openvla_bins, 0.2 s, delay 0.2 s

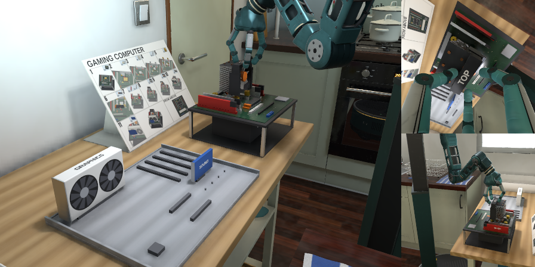R 139 -228 1097, -7 90 44, 84 29 -46, 49, tips 0 -32 153, 29 17 153, -29 16 153. Base. Camera 488, 0 -91 -41

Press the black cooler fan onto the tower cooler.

127 126 127 128 128 128 80 128 128 128 128 128 128 128 128 128 128 128 128
